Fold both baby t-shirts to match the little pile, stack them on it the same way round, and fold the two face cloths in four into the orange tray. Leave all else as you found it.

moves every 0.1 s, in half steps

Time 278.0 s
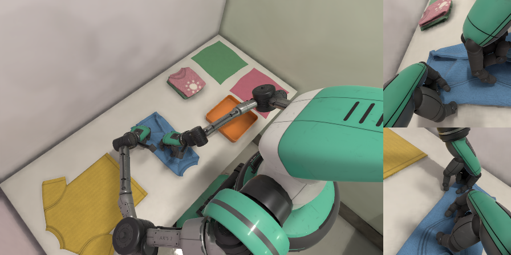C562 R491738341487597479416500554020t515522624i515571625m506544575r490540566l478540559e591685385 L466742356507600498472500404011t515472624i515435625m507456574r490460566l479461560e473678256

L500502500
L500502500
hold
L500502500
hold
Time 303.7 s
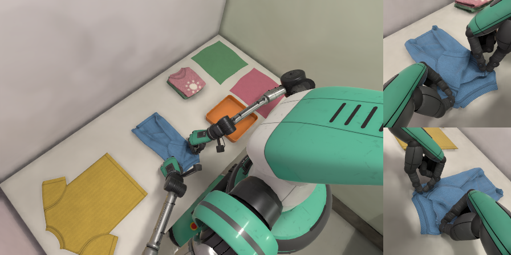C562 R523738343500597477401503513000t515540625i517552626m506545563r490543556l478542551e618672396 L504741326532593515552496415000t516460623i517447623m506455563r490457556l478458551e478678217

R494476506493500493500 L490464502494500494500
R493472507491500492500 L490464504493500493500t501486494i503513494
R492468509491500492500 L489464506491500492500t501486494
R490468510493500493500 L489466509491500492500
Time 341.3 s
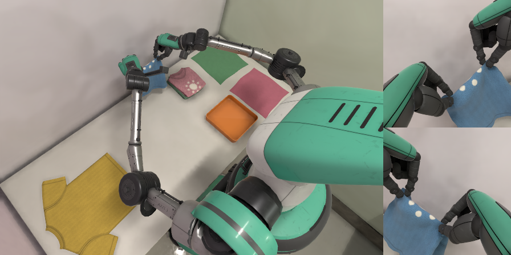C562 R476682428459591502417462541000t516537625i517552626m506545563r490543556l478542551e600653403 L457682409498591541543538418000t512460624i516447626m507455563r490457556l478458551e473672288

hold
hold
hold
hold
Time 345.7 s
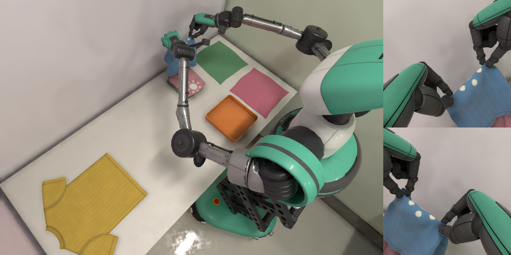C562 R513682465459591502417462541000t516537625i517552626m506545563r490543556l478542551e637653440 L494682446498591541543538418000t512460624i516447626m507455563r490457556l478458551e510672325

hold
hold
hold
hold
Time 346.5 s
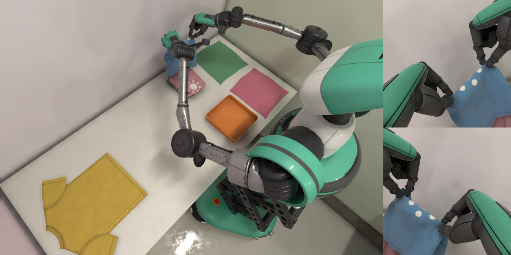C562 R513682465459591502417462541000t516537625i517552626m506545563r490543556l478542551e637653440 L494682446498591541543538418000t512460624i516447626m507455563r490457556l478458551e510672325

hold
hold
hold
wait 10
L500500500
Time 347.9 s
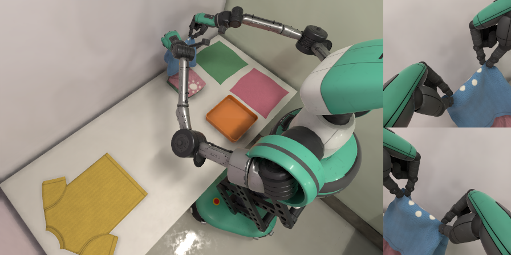C562 R513682465459591502417462541000t516537625i517552626m506545563r490543556l478542551e637653440 L494682446498591541543538418000t512460624i516447626m507455563r490457556l478458551e510672325

R494502503 L494502503
R487504507 L487504507
R480508512 L480506512
R481510515 L479510513
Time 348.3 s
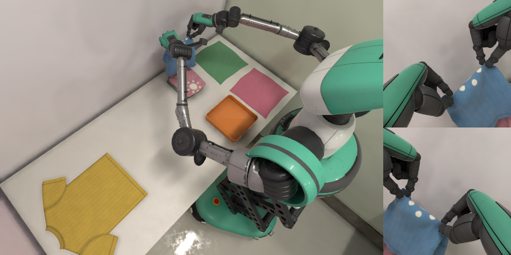C562 R510683467459591502417462541000t516537625i517552626m506545563r490543556l478542551e635654440 L491683448498591541542538418000t512460624i516447626m507455563r490457556l478458551e511671326

R482516513 L480514512
R487520510500500500500 L486518509
R493524504 L493524504
R499526501500500500500 L500528500
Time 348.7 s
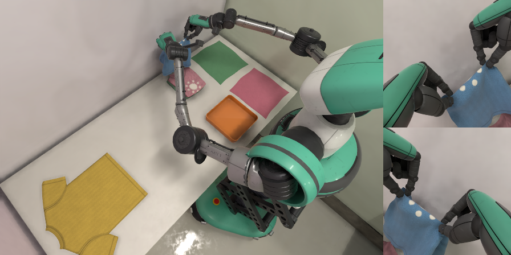C562 R508687469459591501417462541000t516537625i517552626m506545563r490543556l478542551e631655439 L489688450498591541542538418000t512460624i516447626m507455563r490457556l478458551e512671328

R501530499 L503530497
R503532497 L504530496
R506532494 L506532494499498499500
R510530490499500499500 L508530491
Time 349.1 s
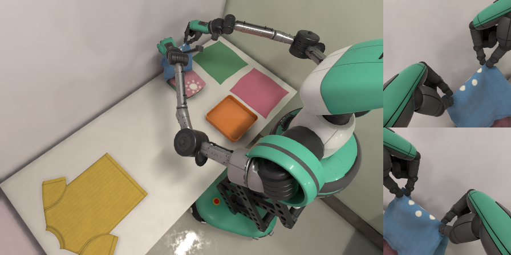C562 R509694468459591501417462541000t516537625i517552626m506545563r490543556l478542551e631658438 L490694449498592540543537418000t512460624i516447626m507455563r490457556l478458551e513674327

R512526487 L512528487499500499500
R514524486499500499500 L514526483
R515520484499500499500 L517520483497500500500
R518516481498500496500 L517516483496500499500
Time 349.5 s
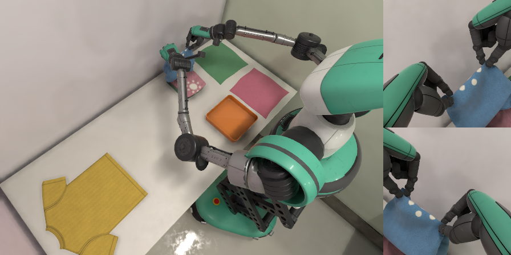C562 R512699465460592500417464542000t516537625i517552626m506545563r490543556l478542551e634660438 L493699446499592539543536417000t512460624i516447626m507455563r490457556l478458551e513678324

R519514480498500496500 L518512481
R521510478498500496500 L521510478497500497500
R521512476497500497500 L522510477496500499500
R519512477497500497500e520496502 L521512478496500499500
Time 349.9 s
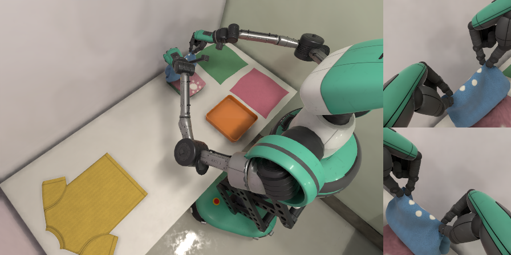C562 R516702460463593499416467542000t516537625i517552626m506545563r490543556l478542551e638661438 L497701441500593537544533416000t512460624i516447626m507455563r490457556l478458551e513681320

R521514478498498496500 L521514478494500497500
R519514480498498496500 L519514480
R519516480497500494500 L519516480497502497500
R517516480 L519518480496500499500
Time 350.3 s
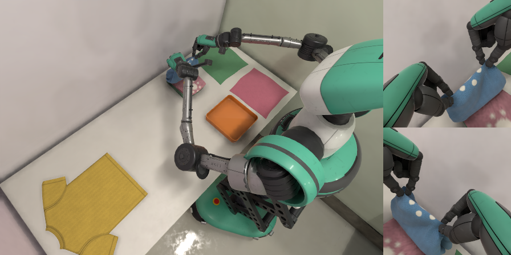C562 R520705456466594498415470542000t516537625i517552626m506545563r490543556l478542551e642661438 L501705437501594535544530415000t512460624i516447626m507455563r490457556l478458551e514683317

R517516483498500496500 L517516483496500499500e497504486
R515516484497500497500 L517512486497500497500
R512510487497500497500 L511510488497500497500
R510508490 L510510490
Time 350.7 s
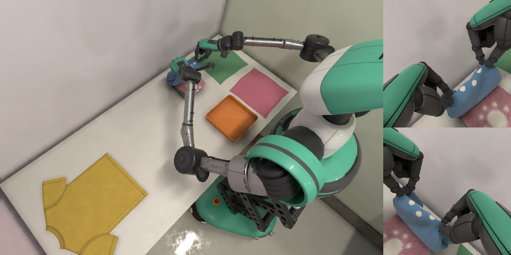C562 R523707454467594497414472543000t516537625i517552626m506545563r490543556l478542551e645662438 L504707435503595533545528415000t512460624i516447626m507455563r490457556l478458551e514685314

R506504494
hold
R500500500
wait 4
R503502497 L504504496
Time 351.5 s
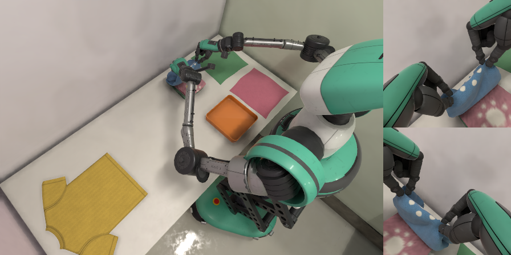C562 R524708453468595496414472543000t516537625i517552626m506545563r490543556l478542551e645662438 L505708434503595532545528415000t512460624i516447626m507455563r490457556l478458551e514685314

R507506493500500497500 L507508493497500500500
R510512490 L511512488
R512516487498500496500 L512512487499500499500
R514520486 L512518484497500497500
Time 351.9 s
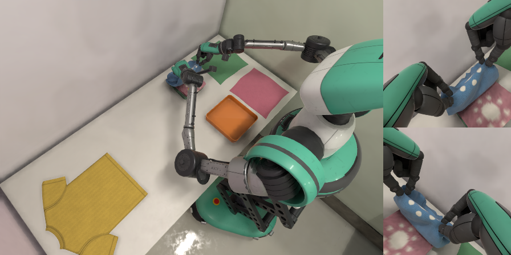C562 R526711451470595496414474543000t516537625i517552626m506545563r490543556l478542551e646663438 L507711432503595531545526415000t512460624i516447626m507455563r490457556l478458551e514686312

R514520483498500496500 L512522484496500499500
R514522486498500496500 L515524484496502499500
R512524487498500496500 L514524486496502499500
R512524487498498496500 L514524486494500497500
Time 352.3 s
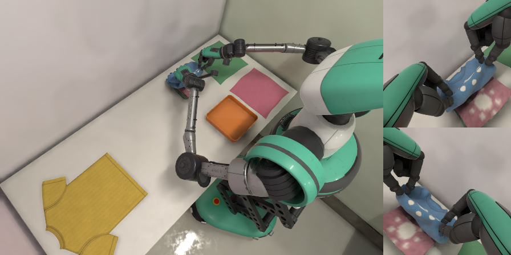C562 R529716448472596495413477543000t516537625i517552626m506545563r490543556l478542551e648664437 L510716429505596528545523413000t512461624i516447626m507455563r490457556l478458551e515688310

R514524486497498494500 L514524486
R512524487 L512524487496500499500
R512526487497500497500 L512526487494500497500
R511528488497500494500 L511526488494500497500
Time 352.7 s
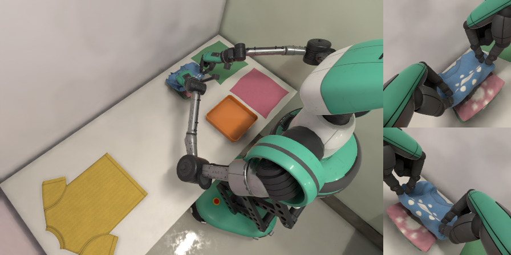C562 R531721446475597493412480543000t516537625i517552626m506545563r490543556l478542551e649665436 L513721426506597524545519413000t512461624i516447626m507455563r490457556l478458551e516690308

R510528490497500494500 L510528490496500496500
R507528493497500494500 L507528493497500497500
R506530494 L506528494496500499500
R504528496498500496500 L504526496496500499500
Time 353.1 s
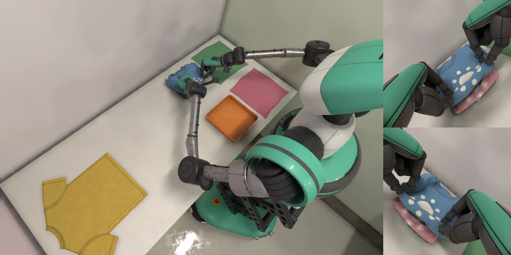C562 R533727444478597492411484544000t516537625i517551626m506545563r490543556l478542551e649667436 L514727425508597522545516412000t512461624i516447626m507455563r490457556l478458551e517691308

R504526496498500496500 L503524497496500499500
R501520499 L503522497496500499500
R500514500499500499500 L501516499
R500506500
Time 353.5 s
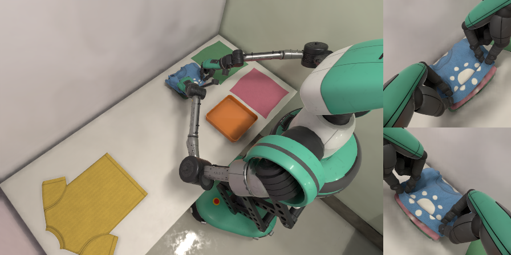C562 R533731444480598491411486544000t516537625i517551626m506545563r490543556l478542551e648668435 L514731424509598520546514412000t513461624i516447626m507455563r490457556l478458551e518692308

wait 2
R500500500t502529487i505472486m500500501r500500501 Lt506474488i506527486m500501501r500501501l500500501
Rt500514494i502489494m500499505r500498504l500499501 Lt504489495i502512494m500502503r500502503
Rt499496499i499511501m500499509r500498507l500499505 Lt503506500i499492500m500500506r500501505l501502505
Rt499490500i498516500m500501508r500498508l501498505 Lt502513501i498485500m500501507r500502506l501502508
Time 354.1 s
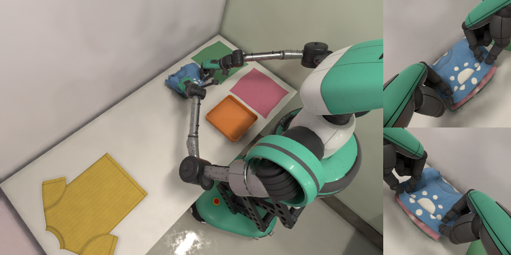C562 R533731444480598491411486544000t516538624i516554626m506544567r490542559l478541552e648668435 L514731424509598520546514412000t513461623i516446625m507456566r490458558l478459552e518692308

Rt499487500i499516499m500501504 Lt502514501
Ri499509499m500500502r500499503l500500502 L500500500i499488500m500500502r500500502l500501504
Rt500496500i500502500r500500502l500500502 Lt500503500i500497500m499500502r500500502
Rm500500501 Lm499500502r500500502
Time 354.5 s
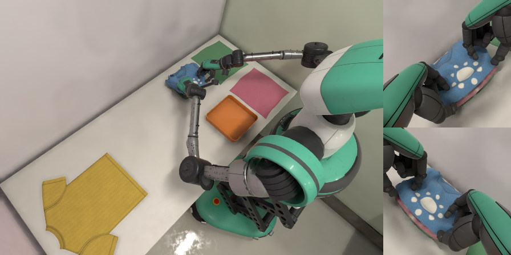C562 R533731444480598491411486544016t515526624i515568625m507544572r490540565l478540557e648668435 L514731424509598520546514412015t515474624i515432625m506456571r490459563l479461559e518692308

Rt500506500i500499500m500499502l501499502 Li500502500
Rt501511499i501495499m500499499r500500498l501500500 Lm500500502r500500502
Ri501495498m500500497r500500497l500500498 Lm500500502
Rt500506499i500496499m500500497l500500497
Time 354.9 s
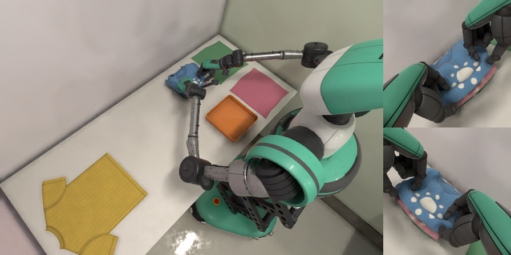C562 R533731444480598491411486544003t516535623i516563624m507544571r490541564l479540557e648668435 L514731424509598520546514412014t515474624i515433625m506457573r490459566l479461559e518692308

Rt499501500i499500500m500500497r500500497l500500498
Rt499498500i499502501m500500497r500500497l500501498
R500496500m500500498r500501498l500501499 L500496500
R501490499t500498501m500500501r500501500l500500501 L501490499
R503480497r500500502 L501482499
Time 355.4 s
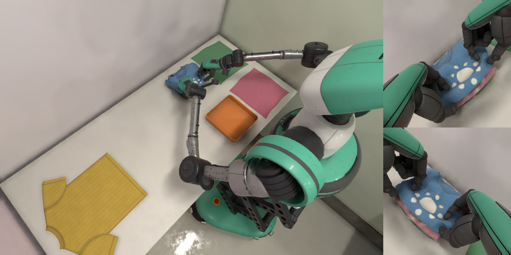C562 R533730444480598491411486544005t515534623i515564625m507544568r490541561l478540555e648668435 L515730424509598520546514412014t515474624i515433625m506457574r490459566l479461559e518692308

R503474497500502500500i500501500m500500503l501499502 L501476499
R501470499500500500500t500494500i500502500r500500502l500500502 L500470497501500499500
R503470500499498501500m499500502r500500502l500500502e504480507 L497468497501502496500
R504468504497496500500m499500502l500500502 L493470496500504497500
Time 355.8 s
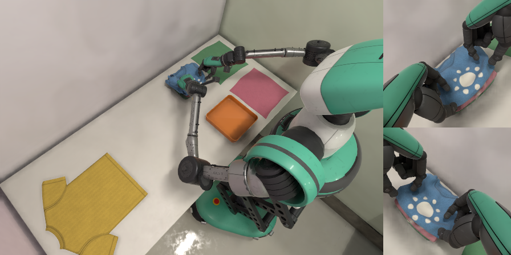C562 R534725443480597490411486544011t515529624i515566625m507544571r490541564l478540558e650666436 L514725424510597520545514412014t515474624i515433625m506457574r490459566l479461559e517691308

R504468507497494500500m500500502r500500502 L493470496500506497500
R507470510496494502500m500500502 L490470493501508496500e480484492
R510470515497494503500m500500502r500499501l500500501 L484470490e477482489
R513470518497494503500 L481472488501506499500
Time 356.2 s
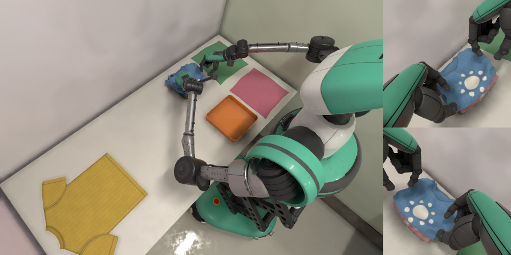C562 R535719445480597487410486540013t515527624i515567625m506543574r490541565l478539559e652662437 L512719422513597521542514410014t515474624i515433625m506457574r490459566l479461559e513688306

R516470521497494500500 L480474486501506496500
R518472525496494502500 L474472486501506496500
R518474528496494502500 L471474484501506496500
R519476532497494503500 L470476482501506499500
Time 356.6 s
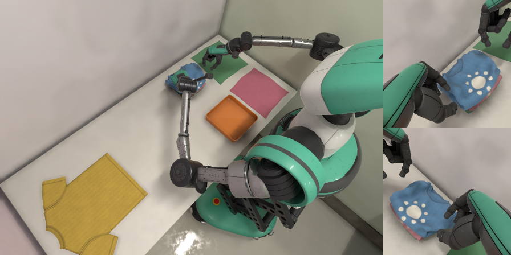C562 R538713450479597484408486537013t515527624i515567625m506543574r490540566l478539559e655658438 L508713419516597521538514409014t515474624i515433625m506457574r490459566l479461559e510685303

R519480529499494501500 L470480482501506499500
R518484525499496501500 L473482485500506497500
R515486522497496500500 L479488488500504497500
R509490517 L484492493
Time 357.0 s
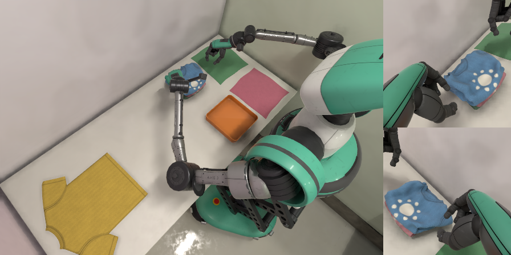C562 R542710456479596482407486534013t515527624i515567625m506543574r490540566l478539559e657657438 L503710416518596521535514407014t515474624i515433625m506457574r490459566l479461559e507683300

L493496496
hold
hold
hold
L500500500 B500504500
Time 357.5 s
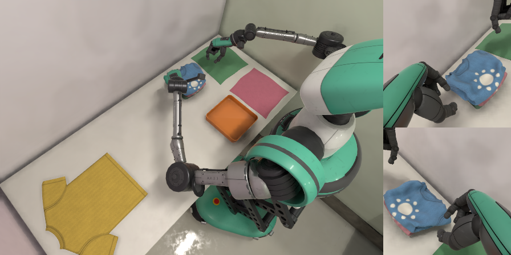C562 R542709457479596482407486533013t515527624i515567625m506543574r490540566l478539559e657657438 L502709416518596521535514407014t515474624i515433625m506457574r490459566l479461559e507682300

B499515500
B499530500
R494498492 B498541500
B498544501
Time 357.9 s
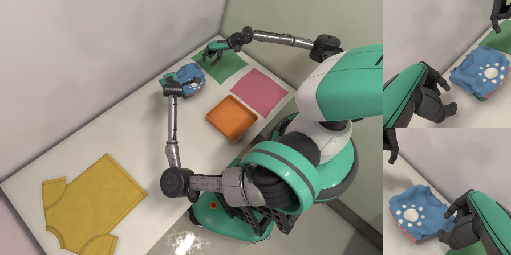C562 R536709450479596481407486533013t515527624i515567625m506543574r490540566l478539559e650657430 L495709409518596521535513407014t515474624i515433625m506457574r490459566l479461559e500682292

B498540501
B499528500
B500513499
hold
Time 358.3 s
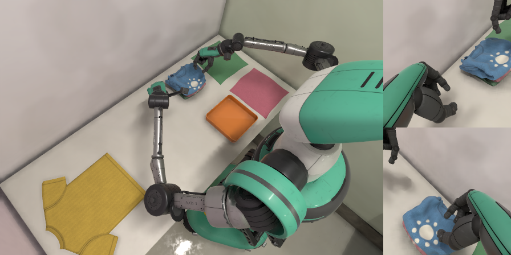C562 R526709439480596482407487533013t515527624i515567625m506543574r490540566l478539559e642657422 L486709398518596521535514407014t515474624i515433625m506457574r490459566l479461559e492682283

hold
hold
hold
hold
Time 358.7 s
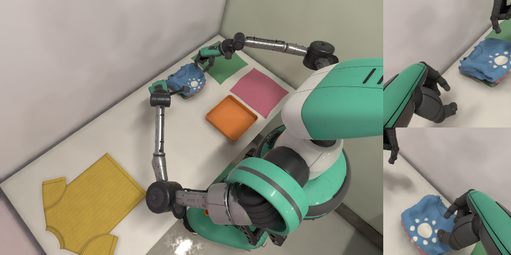C562 R527709440479596482407486533013t515527624i515567625m506543574r490540566l478539559e642657422 L487709399518596521535514407014t515474624i515433625m506457574r490459566l479461559e492682283

hold
hold
hold
hold
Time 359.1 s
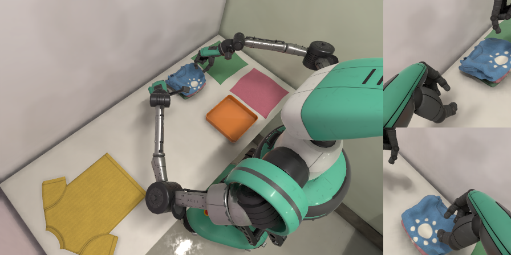C562 R527710440479596482407486533013t515527624i515567625m506543574r490540566l478539559e642657422 L487709399518596521535514407014t515474624i515433625m506457574r490459566l479461559e492682283

L501500499t500501500i500499500
L511500494499504501500t500502500i500498500
L524500490499510501500
L536498482499516504500
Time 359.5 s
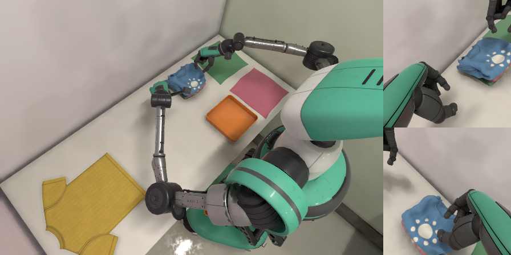C562 R527709440480596482407486533013t515527624i515567625m506543574r490540566l478539559e642657422 L489710398518596520532513406016t515475624i515431625m506457574r490459566l479461559e492682283

L546498478497520506500
L556500476496524504500
L560504475496526504500
L562504473496528504500
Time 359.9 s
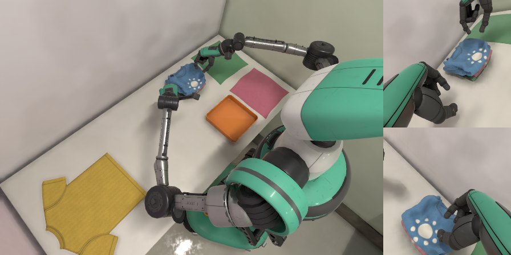C562 R527709440479596482407486533013t515527624i515567625m506543574r490540566l478539559e642657422 L500710394517597515516512402017t515475624i515431625m506457574r490459566l479461559e492683280

L563504475496528504500
L563504475496528507500
L563506475496526507500
L562504476496526504500
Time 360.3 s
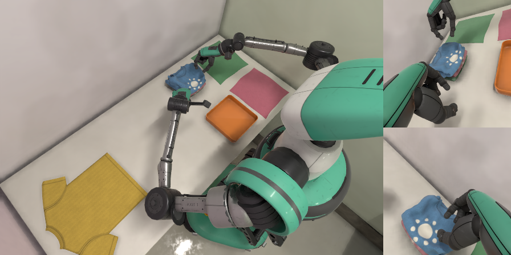C562 R527709440480596482407486533013t515527624i515567625m506543574r490540566l478539559e642657422 L512711389515599509497510401017t515476624i515431625m506457574r490459566l479461559e492683279

L562506476496528504500
L565506476497528506500
L566508477499528507500
L572510477499528507500
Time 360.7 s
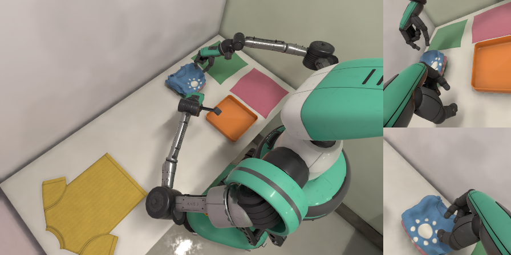C562 R527709440480596482407486533013t515527624i515567625m506543574r490540566l478539559e642657422 L525713384512599504477507403017t515476624i515431625m506457574r490459566l479461559e493684279

L574514477499528507500
L576518479499528507500
L575520480499528507500
L570524479499528507500
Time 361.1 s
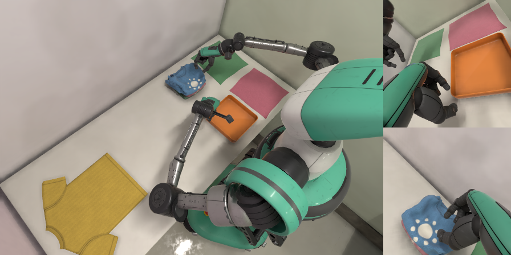C562 R527709440480596482407486533013t515527624i515567625m506543574r490540566l478539559e642657422 L541716380507600502458504409017t515476624i515431625m506457574r490459566l479461559e495686282

L563526480499528507500
L555530480500528506500
L544532484500526506500
L528536485500524506500
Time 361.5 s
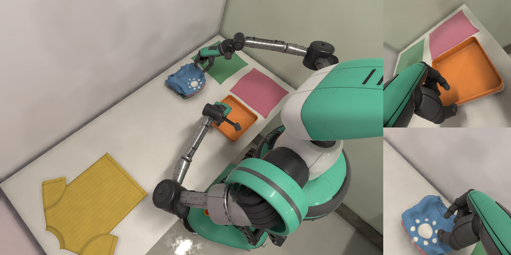C562 R527709440480596482407486533013t515527624i515567625m506543574r490540566l478539559e642657422 L552722377502600500441501419017t515476624i515431625m506457574r490459566l479461559e498688285

L517536488500518503500
L508536491499514501500
L504532496500508500500
L503520497
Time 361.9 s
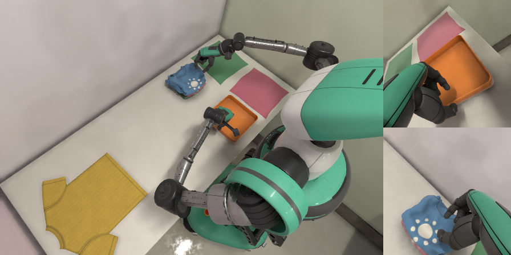C562 R527709440480596482407486533013t515527624i515567625m506543574r490540566l478539559e642657422 L555730375500600500433500426017t515476624i515431625m506457574r490459566l479461559e499690285

hold
hold
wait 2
L500500500
L500504500500502500500
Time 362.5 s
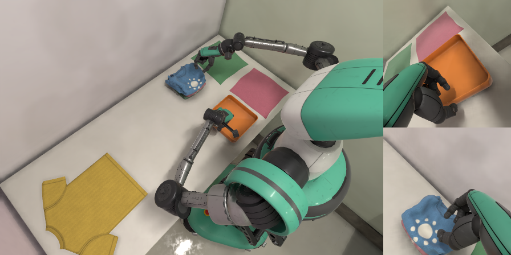C562 R527709440479596482407486533013t515527624i515567625m506543574r490540566l478539559e642657422 L555731375500600500433500426017t515476624i515431625m506457574r490459566l479461559e499690284

L497510500
L497512500
L499512499
L500512500
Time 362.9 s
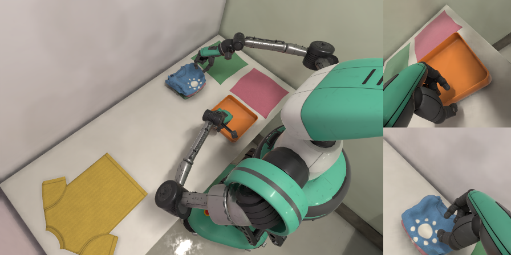C562 R527709440479596482407486533013t515527624i515567625m506543574r490540566l478539559e642657422 L554733375500600500432500427017t515476624i515431625m506457574r490459566l479461559e499690284

L500512500
L500510500e497498500
L499510499
L497512500
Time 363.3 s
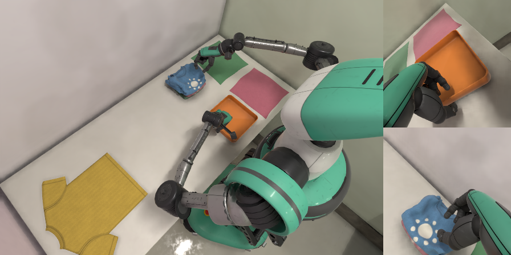C562 R527709440480596482407486533013t515527624i515567625m506543574r490540566l478539559e642657422 L554736375500600500432500427017t515476624i515431625m506457574r490459566l479461559e499690284

L499512499
L500512500
L500512500
L500510500
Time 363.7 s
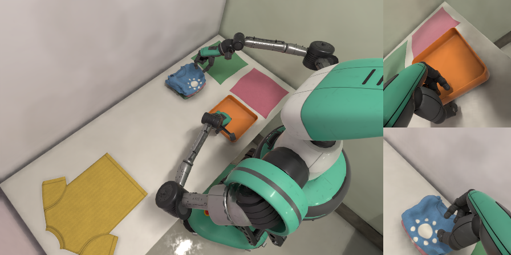C562 R527709440479596482407486533013t515527624i515567625m506543574r490540566l478539559e642657422 L554738375500600500432500427017t515476624i515431625m506457574r490459566l479461559e500691283

hold
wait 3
Lt500499500i499501500
Lt500495500i500505500
hold
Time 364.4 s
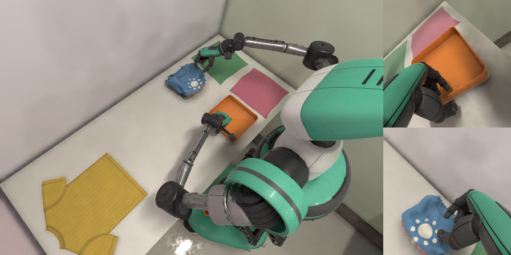C562 R527709440479596482407486533013t515527624i515567625m506543574r490540566l478539559e642657422 L554739375500600500432500427013t515473624i515433626m506457574r490459566l479461559e500691283

Lt500496500i500505500
Lt500496500i500505500
Li500505500
Lt500497500i501506500
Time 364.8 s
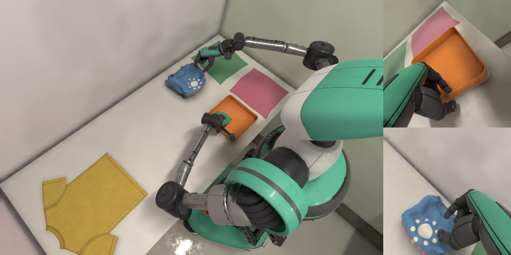C562 R527709440479596482407486533013t515527624i515567625m506543574r490540566l478539559e642657422 L554739375500600500432500427006t515469624i515439626m506457574r490459566l479461559e500691283

Lt500496500i501506500
Lt500496500i501506500
Lt500496500i500506500
Lt500496500i500501500
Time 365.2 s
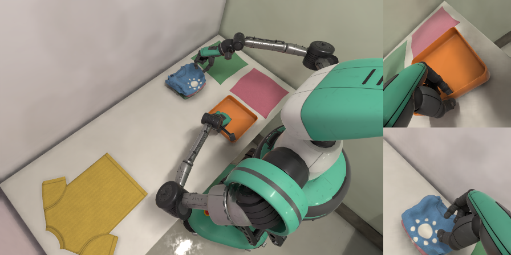C562 R527709440479596482407486533013t515527624i515567625m506543574r490540566l478539559e642657422 L554739375500600500432500427000t515464624i516445626m506457574r490459566l479461559e500691283

Lt500496500
Lt500496500
Lt500496500
Lt500498500i500501500
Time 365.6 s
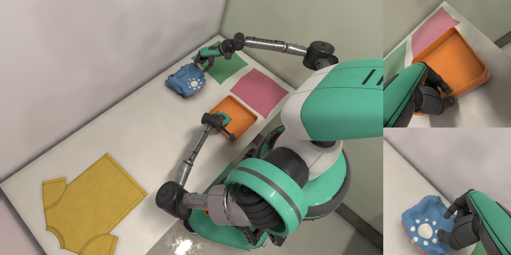C562 R527709440480596482407486533013t515527624i515567625m506543574r490540566l478539559e642657422 L554739375500600500432500427000t515461625i516444626m506457574r490459566l479461559e500691283

L500500500t500495498i501507498
Lt501490496i502513495m500500497r500500497l501500498
Lt501487495i502515494
Lm500500497l501500497
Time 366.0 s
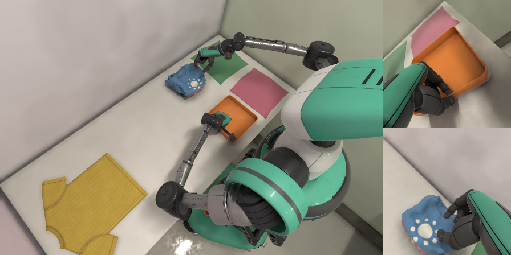C562 R527709440479596482407486533013t515527624i515567625m506543574r490540566l478539559e642657422 L554739375500600500432500427000t515460624i516447625m506457571r490459563l479461557e500691283

Lt501487495m500500497r500500497l501500497
Lm500500497
Lm500500497r500500497l500500498
Lm500500497r500500497l500500498
hold
